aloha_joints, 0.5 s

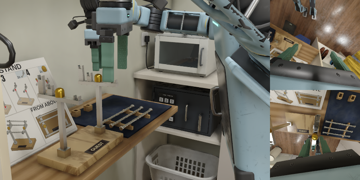R joints 101 31 -77 95 93 -103 -118, 466 -140 265, -3 2 -100, 5 -100 -2, 33. L joints 140 51 -106 127 -62 88 -108, 321 206 335, 0 0 -100, 0 100 0, 110. Torso joints 504. Base. Camera 181 787 462, 16 -95 -28, -98 -17 2
[2.443, 0.883, -1.843, 2.213, -1.074, 1.540, -1.878, 1.00, 1.759, 0.546, -1.342, 1.666, 1.626, -1.797, -2.060, 0.30, 0.504, 0.000, 0.000, 0.000]

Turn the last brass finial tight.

[2.441, 0.884, -1.844, 2.213, -1.075, 1.539, -1.879, 1.00, 1.696, 0.552, -1.350, 1.687, 1.572, -1.762, -2.477, 0.30, 0.504, 0.000, 0.000, 0.000]
